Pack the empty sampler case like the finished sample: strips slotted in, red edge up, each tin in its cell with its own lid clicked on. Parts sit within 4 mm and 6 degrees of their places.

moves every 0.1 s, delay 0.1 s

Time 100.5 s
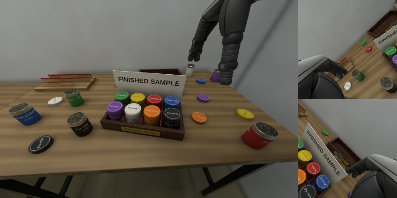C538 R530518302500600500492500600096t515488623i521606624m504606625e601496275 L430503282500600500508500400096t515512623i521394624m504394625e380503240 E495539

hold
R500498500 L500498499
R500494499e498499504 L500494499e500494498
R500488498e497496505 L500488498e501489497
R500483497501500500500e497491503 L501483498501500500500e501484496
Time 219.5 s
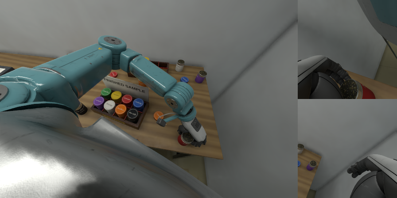C557 R581514298500600500552500585096t515488623i521606624m504606625e613507237 L542610276500600500421500562045t515483624i521423625m504423625e468552336 E531557

L499485500500501500500t501488499
L500486500t500489499i500508499m500504499
L500488500t500490499i500507499m500503500
L500492500t500492499i500506499m500502500
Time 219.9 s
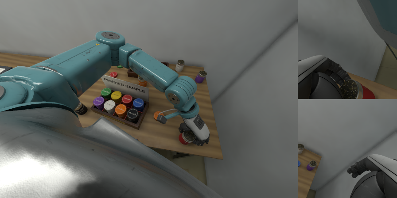C557 R581514298500600500552500586096t515488623i521606624m504606625e613507237 L542604276500600500422500563046t515484625i521423625m504424625e468549337 E531557

Lt500493499i500505499
Lt500494499i500504499
Lm500502499
hold
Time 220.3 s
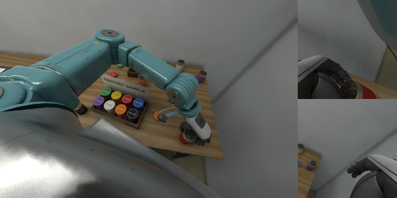C557 R581514298500600500552500586096t515488623i521606624m504606625e613507237 L542603276500600500422500563046t515485624i522423625m504423625e468549337 E531557

L497499505500498500500t501491499i499506499
L492498514500495500500t501489499i499507500m500503500
L486497526500492500500t501488499e471493507
L481496537500488500500
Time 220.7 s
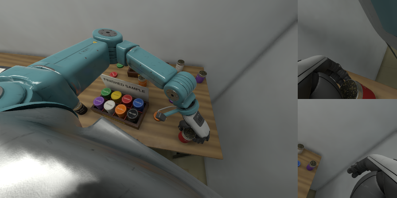C556 R581514298500600500552500586096t515488623i521606624m504606625e613507237 L540603280500600500419500559046t515484624i521423625m504423625e462547339 E531557

L478495543501486500500t501490499
L478494547501485500500t500493499i500506499
L478494548501485500500t500495499i500505499m501502499
L479495549500485500500t500496499i500504499
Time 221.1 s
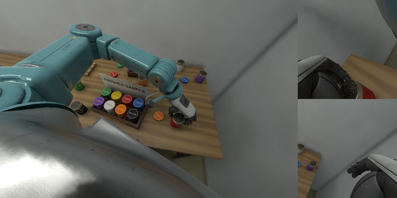C557 R581514298500600500552500586096t515488623i521606624m504606625e613507237 L531600298500600501409500541046t515484624i521423626m504423626e442545340 E531557

L481495549500485500500
L482495550501485500500t501492499i500505499e466490494
L483494550501485501500t501488499i500507499m500503499
L484494550501484501500t501487499
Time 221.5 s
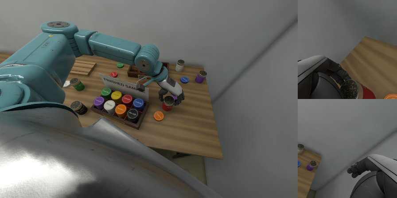C557 R581514298500600500552500585096t515488623i521606624m504606625e613507237 L523598319501600501402500521046t515485624i521423625m504424625e428541337 E531557

L486494550500484500500i499507499
L487494551501484500500t501489498
L488494552501485500500t501490499
L489495552501485500500t501491499i500506500
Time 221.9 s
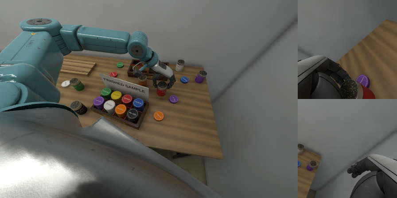C557 R581514298500600500552500586096t515488623i521606624m504606625e613507237 L517596337500600501400500501046t515484624i521423625m504423625e422540335 E531557

L490495552501485500500
L491494552501484500500t500491499
L493494552501484500500t500492499e505495502
L495494553501485500500m500502500e510494504
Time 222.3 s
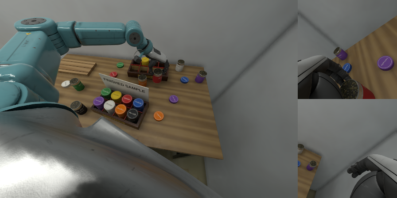C557 R581514298500600500552500586096t515488623i521606624m504606625e613507237 L512593362500600502403500475046t516484624i521423626m504423625e421539335 E531557

L496494553501485500500t500493499i499505499
L496495553501485500500
L498494552501485500500t500494499
L499495550501485500500t500493499
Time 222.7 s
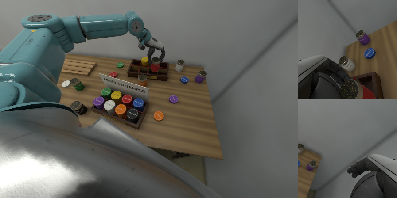C557 R581514298500600500552500585096t515488623i521606624m504606625e613507237 L510591384499600502411500455046t515485624i521423626m504423625e428539337 E531557

L500495543501487500500t501491499
L501496532501491500500t501490499i500506499m500503499
L501498520501494500500
hold
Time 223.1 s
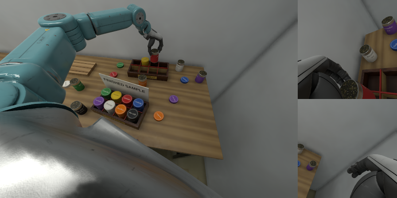C557 R581514298500600500552500585096t515488623i521606624m504606625e613507237 L510589399499600502418500442046t516484624i521423625m504423625e435539339 E531557

hold
hold
hold
L500504501
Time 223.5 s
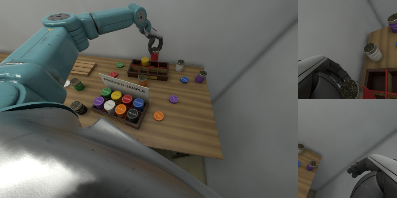C557 R581514298500600500552500586096t515488623i521606624m504606625e613507237 L510589401499600503420501440046t516484624i521423625m504424625e437539339 E531557

L500509501500500499500
L500515501
L500519500e501505500
L500523500
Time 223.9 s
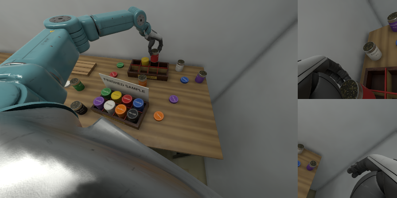C557 R581514298500600500552500586096t515488623i521606624m504606625e613507237 L510593401500600503420501440046t516484624i521423625m504424625e437540339 E531557

L500525500
L500526500
L500523500
L500517500
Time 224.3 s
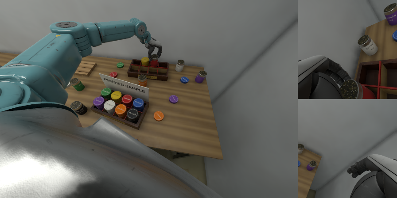C557 R581514298500600500552500585096t515488623i521606624m504606625e613507237 L510603402500600503420501440046t516484624i521423625m504424625e438544339 E531557

L500511500t500493500i500505500m500502500
L500508500t500498500i500502500m500501500
L500506500t500501500i500499500m500499500
L500504500t500501500i500499500m500499500
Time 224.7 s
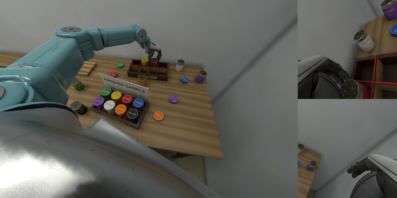C557 R581514298500600500552500585096t515488623i521606624m504606625e613507237 L510609402500600503420501440047t516485624i521423626m504423625e439547339 E531557

Lt500502500i500498500m500498500
Lt500502500i500497500m500497500
Lt500505500i500494500m500494500
Lm500494500
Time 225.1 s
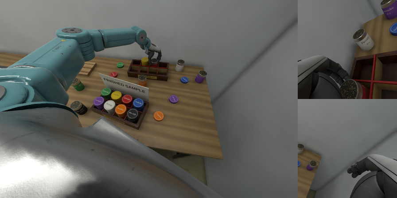C557 R581514298500600500552500585096t515488623i521606624m504606625e613507237 L510610402500600503420502440051t515487624i521421626m504421625e439548339 E531557

hold
hold
L499488500
L497476499500501500500t500502500i500497500m500498500
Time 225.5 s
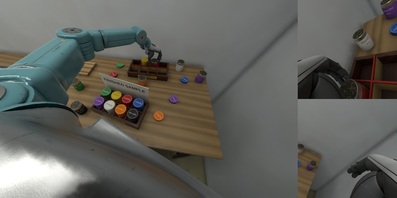C557 R581514298500600500552500586096t515488623i521606624m504606625e613507237 L510609401500600503420501440060t515491624i521416626m504415625e438547339 E531557

L484470497500504500500t500504500i500496500m500496500
L469473493500507500500i500496500
L455484490499509500500e460491490
L448496489499511500500e459495487
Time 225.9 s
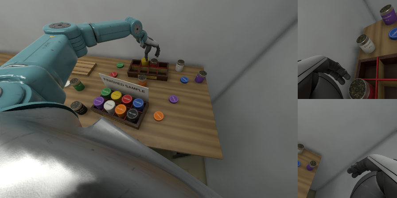C557 R581514298500600500552500586096t515488623i521606624m504606625e613507237 L502598400500600503416502446067t515494624i521412626m504412625e427543337 E531557

L445503488499511500500
L444504488499511500500
L444503488499512501500
L445503488499512501500
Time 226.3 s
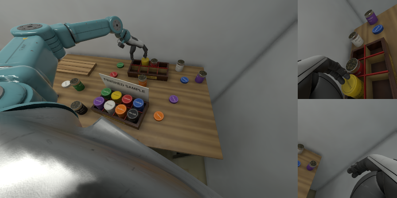C557 R581514298500600500552500586096t515488623i521606624m504606625e613507237 L482599395500600502409501458068t515495624i521411626m504412625e414543331 E531557

L445503488499511500500
L445504489499511500500
L445505489499512500500
L447507489499512501500
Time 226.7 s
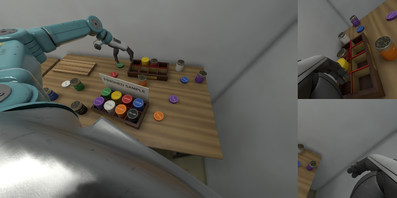C556 R581514298500600500552500586096t515488623i521606624m504606625e613507237 L456600390500600502403501476068t515495624i521411626m504412625e400542322 E531557

L455517490499510501500
L466528493499507500500
L480530496
L491525498
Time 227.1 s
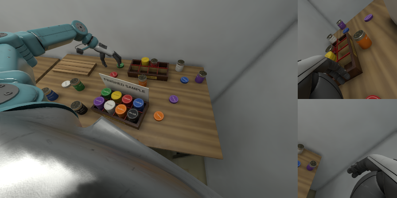C556 R581514298500600500552500586096t515488623i521606624m504606625e613507237 L440607386501600501401501487068t515495624i521411626m504412625e398543320 E531557

L498515499500500501500
hold
hold
hold
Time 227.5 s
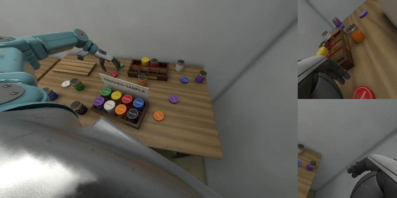C557 R581514298500600500552500585096t515488623i521606624m504606625e613507237 L438614385500600500401500488068t515495624i521411626m504412625e398545320 E531557

L500504500
L500508500
L500510500
L500509501
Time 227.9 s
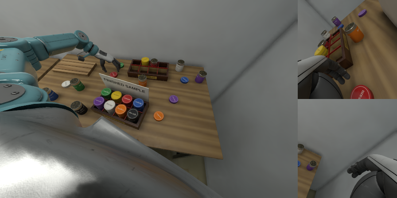C557 R581514298500600500552500586096t515488623i521606624m504606625e613507237 L438616385500600500401500488068t515495624i521411626m504412625e399546320 E531557

L500509501
L500509500
L500509500
L500510500t500497500i500502500m500503500
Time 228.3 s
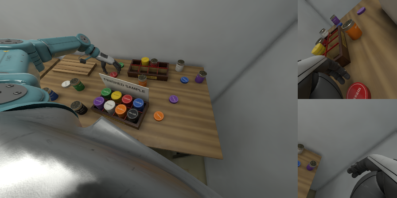C557 R581514298500600500552500586096t515488623i521606624m504606625e613507237 L438620385500600500401500488068t515495624i521411626m504412625e400548321 E531557

L500510500t500491500i500507500m500508500
L500509500t500489500i500511500m500511500
L500505500t500498500i499500500m500501500
Lt500493500i500503500m500502500e501497502
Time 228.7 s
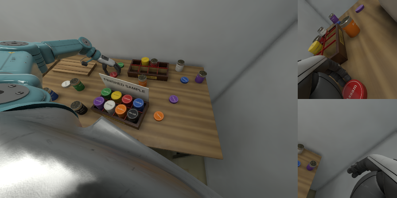C557 R581514298500600500552500586096t515488623i521606624m504606625e613507237 L438624385500600500401500488052t515487625i521419626m504420625e401549322 E531557

Lt500487498i500507499m501503499
Lt501482497i500512498m501507499
Lt501485498
L500499500t501484498i499512499m500508499
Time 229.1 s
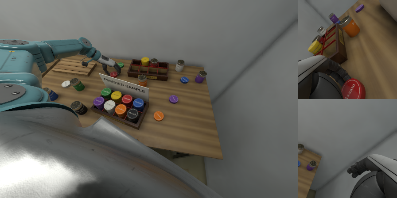C557 R581514298500600500552500585096t515488623i521606624m504606625e613507237 L438624385500600500401500488048t515483624i522420625m504420625e401548322 E531557

L500494500
L500489500t501485497i499511499m500507499
L500486500t501486498i500509499m500505499
L500485500t501488498i500507499
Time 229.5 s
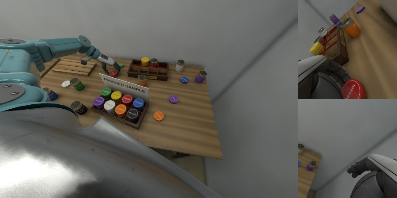C557 R581514298500600500552500585096t515488623i521606624m504606625e613507237 L438620385500600500401500488048t515484624i521421625m504421625e400547321 E531557

L500486500t501489498m500504499
L500487500i499506499
L500492500t501490499
Lt501489499
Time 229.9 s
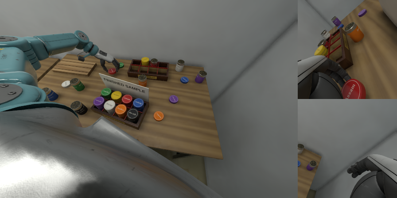C557 R581514298500600500552500586096t515488623i521606624m504606625e613507237 L438615385500600500401500488048t516484624i521420625m504421625e399545320 E531557

Lt501487498i500508499
hold
Lt500487498
L506498501
L517494504500497500500
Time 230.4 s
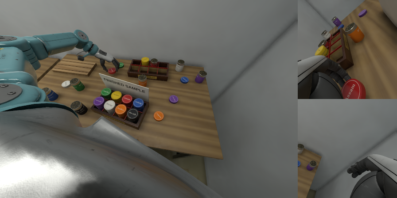C556 R581514298500600500552500586096t515488623i521606624m504606625e613507237 L438615386500600500401500488048t516484624i521421625m504421625e399545320 E531557

L531489507500494500500
L542485509501491500500
L549483510501490500500
L552482511501489500500
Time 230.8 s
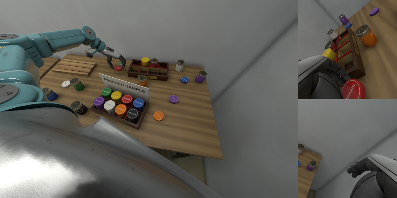C556 R581514298500600500552500585096t515488623i521606624m504606625e613507237 L454609389500600501403500477048t516484624i521421625m504421625e402545323 E531557

L553482511501489500500
L553481511501489500500e522494516
L553481511501489500500
L553481511501489500500
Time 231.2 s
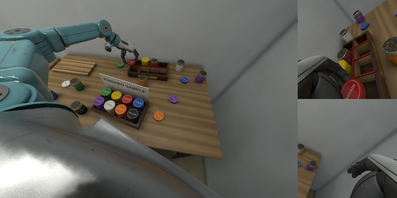C557 R581514298500600500552500585096t515488623i521606624m504606625e613507237 L476601394499600502408500462048t516484624i521421625m504421625e411543330 E531557

L552482511501489500500
L552482512501489500500
L552483511501489500500
L551486511501489500500e540490512
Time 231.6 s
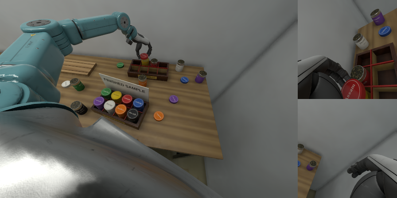C557 R581514298500600500552500585096t515488623i521606624m504606625e613507237 L498594399498600503415500448048t516484624i521421625m504421625e426540337 E531557

L541495509501491500500
L525508505501495500500
L511513502
L503508501
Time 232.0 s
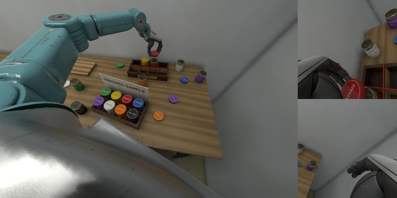C557 R581514298500600500552500585096t515488623i521606624m504606625e613507237 L510594401497600503419500441048t516484624i521421625m504421625e436539339 E531557

hold
hold
L500504500501500500500
L499508500
L499509500
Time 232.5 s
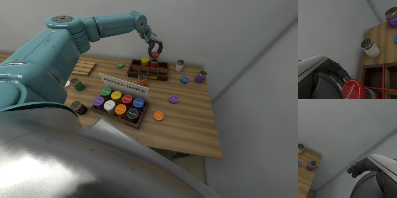C556 R581514298500600500552500586096t515488623i521606624m504606625e613507237 L510596402498600504419500441048t516484624i521421625m504421625e437540339 E531557

L499508500
L500508500
L500507500501499500500
L500507500
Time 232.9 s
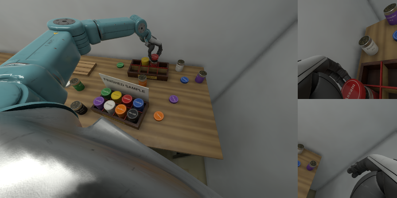C557 R581514298500600500552500586096t515488623i521606624m504606625e613507237 L510600402498600504419501441048t516484624i521421625m504421625e437542339 E531557

L500507500
L500507500
L500506500
L500506500
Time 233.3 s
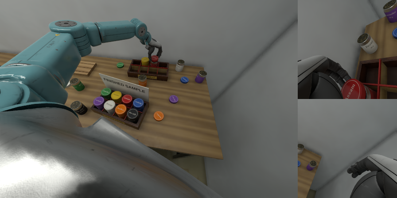C557 R581514298500600500552500585096t515488623i521606624m504606625e613507237 L510602402498600505420501440048t516484624i521421625m504421625e438543339 E531557

L500507500
L500507500
L500506500
L500504500
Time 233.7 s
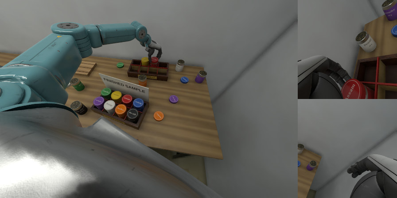C557 R581514298500600500552500585096t515488623i521606624m504606625e613507237 L510606402498600505420501440048t516484624i521421625m504421625e438545339 E531557

hold
hold
hold
L500501500t501479496i499513498m501508498
L500502500t502468491i499521496m501512497
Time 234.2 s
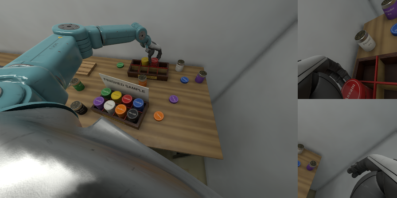C557 R581514298500600500552500586096t515488623i521606624m504606625e613507237 L510606402498600505420501440048t516484624i521421625m504421625e438545339 E531557

L500504500t503465490i499522496m501513497
L500506500t503464490i499523496m500514497
L500508500t503465490
L500511500
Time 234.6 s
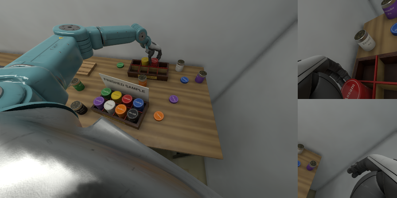C556 R581514298500600500552500586096t515488623i521606624m504606625e613507237 L510607402498600506420502440046t515483624i521422625m504422625e438546339 E531557

L499513500t503464489i499522495
L499515500
L499515499
hold
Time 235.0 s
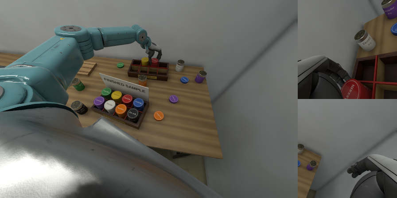C556 R581514298500600500552500586096t515488623i521606624m504606625e613507238 L511608402499600506420503440046t515484624i521423625m503423625e439546340 E531557

L498510500
L498506500
L499503500
L499499499
